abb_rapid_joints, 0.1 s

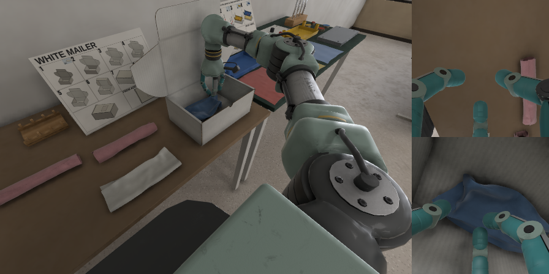R joints 90 56 -90 61 125 -110 -51, 554 -510 91, 0 0 -100, -3 100 0, 30, tips 0 -45 146, 10 6 147, -10 6 147. L joints 105 54 -91 109 -131 120 33, 495 312 200, 17 10 -98, 92 33 20, 40, tips 0 28 147, 25 -14 146, -25 -14 147. Torso joints 303. Base. Head -42 48. Camera 84 -53 536, 49 -45 -75, -67 -74 0
T_ROB_R: MoveAbsJ [90.2,55.9,-89.8,60.5,125.2,-109.8,-51.4], vmax, fine, tool0;
T_ROB_R: g_MoveTo 29.7;
T_ROB_R: Set_thumb [0.0,-44.9,146.1];
T_ROB_R: Set_index [10.3,6.1,146.8];
T_ROB_R: Set_middle [-10.3,5.7,146.8];
T_ROB_L: MoveAbsJ [104.9,54.4,-90.6,108.8,-130.6,119.9,32.7], vmax, fine, tool0;
T_ROB_L: g_MoveTo 40.3;
T_ROB_L: Set_thumb [0.0,27.9,146.8];
T_ROB_L: Set_index [24.5,-13.8,146.1];
T_ROB_L: Set_middle [-24.6,-14.0,146.9];
Set_torso [302.9];
Set_base [0.0,0.0,0.0];
Set_head [-41.9,48.1];

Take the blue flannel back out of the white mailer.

T_ROB_R: MoveAbsJ [88.1,55.8,-89.1,60.1,123.0,-106.5,-53.3], vmax, fine, tool0;
T_ROB_R: g_MoveTo 30.1;
T_ROB_R: Set_thumb [0.0,-45.2,146.1];
T_ROB_R: Set_index [9.9,5.4,146.3];
T_ROB_R: Set_middle [-9.9,5.4,146.3];
T_ROB_L: g_MoveTo 40.5;
T_ROB_L: Set_thumb [0.0,28.3,147.1];
T_ROB_L: Set_index [24.7,-14.1,146.2];
T_ROB_L: Set_middle [-24.7,-14.7,146.1];
